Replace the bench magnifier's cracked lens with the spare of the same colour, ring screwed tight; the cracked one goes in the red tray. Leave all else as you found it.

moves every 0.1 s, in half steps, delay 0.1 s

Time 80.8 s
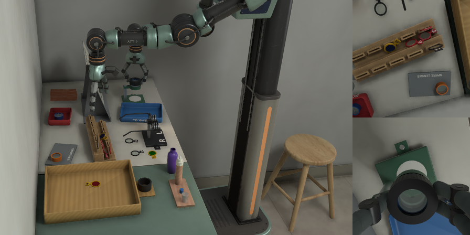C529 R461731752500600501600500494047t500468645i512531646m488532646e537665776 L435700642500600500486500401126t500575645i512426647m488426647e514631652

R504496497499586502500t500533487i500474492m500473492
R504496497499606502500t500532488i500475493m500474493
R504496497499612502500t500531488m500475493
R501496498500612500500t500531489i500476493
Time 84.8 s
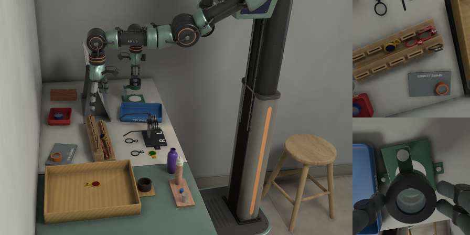C529 R461731752500600500481500598057t500462645i512536646m488536646e537665775 L435700642500600500486500401126t500575645i512426647m488426647e514631652

R502498501500394500500
R502498501500392500500
R503498499500390500500
R503498499500392500500
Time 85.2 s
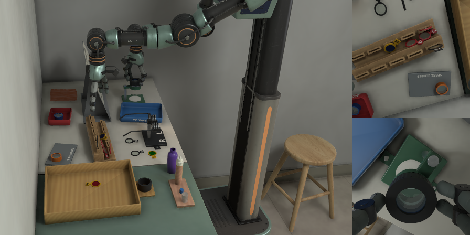C529 R461731752500600500418500557057t500462645i512536646m488536646e537665776 L435700642500600500486500401126t500575645i512426647m488426647e514631652

R503498499500396500500t500504500i500496500m500496500
R502498501500430500500t500505500i500495500m500495500
R502498501500468500500t500505500i500495500
Rt500499500i500495500m500495500
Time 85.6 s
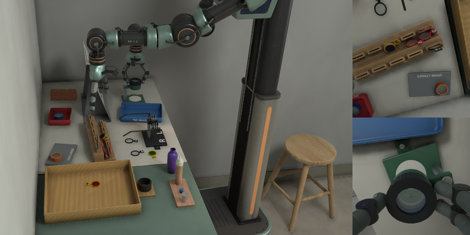C529 R461731751500600500400500499051t500465645i512533647m488533646e537665776 L435700642500600500486500401126t500575645i512426647m488426647e514631652

Rt500507499i500496499
Rt500521495i500486497m500486497
Rt500534488i500477493m500477493
R503498499500502500500t500535486i500474492m500474492
R500496500500520500500i500473492m500473492
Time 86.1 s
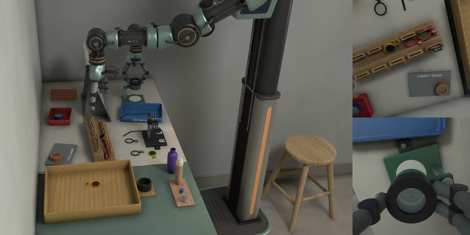C529 R461731751500600500400500498047t500467645i512531646m488531646e537665776 L435700642500600500486500401126t500575645i512426647m488426647e514631652

R500496500500540500500t500532488i500475493m500474493
R500496500500550500500t500531489m500475493
R500496500500550500500t500530489i500477493m500476493
R500496500500552500500t500530490i500477494m500477494
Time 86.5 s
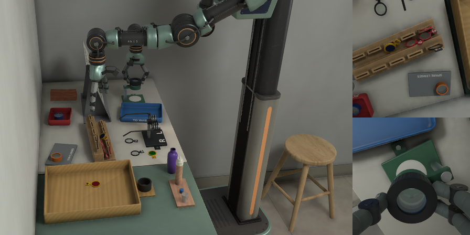C529 R461731751500600500402500520046t500468645i512531646m488531646e537665776 L435700642500600500486500401126t500575645i512426647m488426647e514631652

R500496500500552500500t500529490i500478494
R500496500500552500500m500478494
R500496500500550500500t500528490
R502496501500550500500t500528491
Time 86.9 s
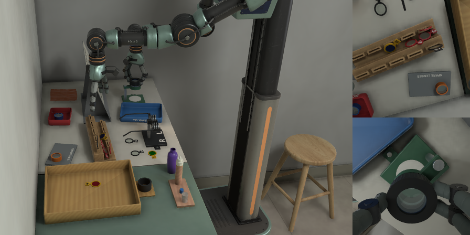C529 R461731751500600500416500555046t500468645i512531646m488531646e537665776 L435700642500600500486500401126t500575645i512426647m488426647e514631652

R502496501500552500500
R502496501500552500500
R502496501500550500500
R502496501500550500500
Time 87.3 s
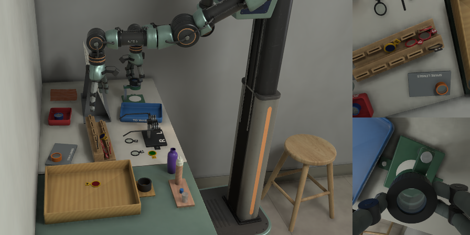C529 R461731751500600500442500582046t500467645i512531646m488531646e537665776 L435700642500600500486500401126t500575645i512426647m488426647e514631652

R502496501500550500500
R502496501499538502500
R502496501499524502500
R502496501500518500500
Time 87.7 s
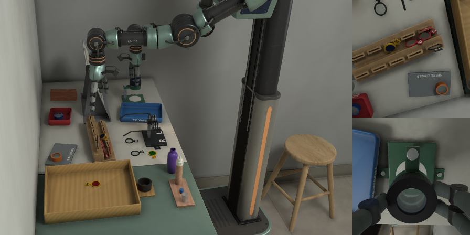C529 R461731751500600500472500596046t500467645i512531646m488531646e537665776 L435700642500600500486500401126t500575645i512426647m488426647e514631652

R502496501500518500500
R502496501500518500500
R502496501500518500500i500479495
R502496501500518500500
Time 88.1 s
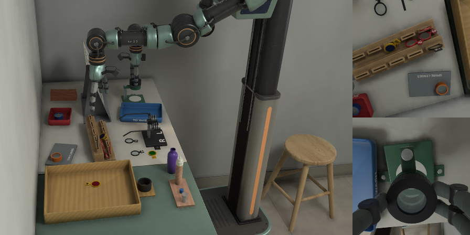C529 R461731751500600500484500599046t500467645i512530646m488531646e537665776 L435700642500600500486500401126t500575645i512426647m488426647e514631652

R502498501500500500500
hold
hold
hold
